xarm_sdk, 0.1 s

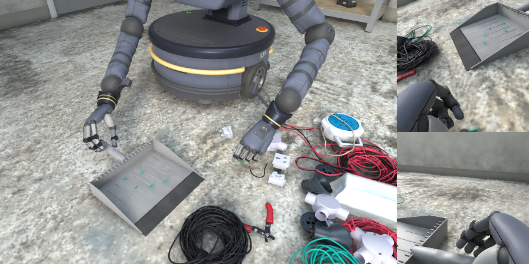R 634 75 59, 25 63 -73, 94 1 33, 33, tips 15 23 124, 21 70 126, 4 71 125, -12 71 122, -28 73 109. L 378 403 27, 2 -34 -94, -100 -5 0, 6, tips 18 -32 106, 18 -62 108, 6 -43 74, -10 -40 66, -21 -39 60. Camera 973 707 628, -62 -49 -62, -63 78 1
right.set_servo_cartesian([634.4, 74.8, 58.5, 155.6, -36.6, 105.8])
right.set_gripper_position(293)
right.move_thumb(15.4, 22.8, 124.2)
right.move_index(20.9, 70.4, 125.5)
right.move_middle(4.1, 71.4, 125.2)
right.move_ring(-12.4, 71.3, 121.8)
right.move_little(-27.7, 73.0, 108.8)
left.set_servo_cartesian([377.7, 403.1, 26.9, -180.0, -20.1, -87.3])
left.set_gripper_position(51)
left.move_thumb(17.6, -31.9, 106.1)
left.move_index(17.8, -62.0, 107.9)
left.move_middle(6.1, -43.2, 73.9)
left.move_ring(-9.9, -39.9, 66.2)
left.move_little(-21.3, -39.3, 59.7)

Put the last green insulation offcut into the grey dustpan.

right.set_servo_cartesian([636.2, 79.1, 52.8, 155.6, -36.6, 105.7])
right.set_gripper_position(221)
right.move_thumb(15.4, 26.9, 124.2)
right.move_index(20.9, 64.9, 125.5)
right.move_middle(4.1, 66.4, 125.1)
right.move_ring(-12.4, 66.5, 121.8)
right.move_little(-27.7, 67.6, 108.8)
left.set_servo_cartesian([376.7, 398.7, 15.9, -180.0, -20.2, -86.8])
left.set_gripper_position(49)
left.move_thumb(17.5, -31.7, 106.2)
left.move_index(17.6, -62.2, 107.9)
left.move_middle(6.0, -43.2, 74.0)
left.move_little(-20.8, -39.2, 58.9)
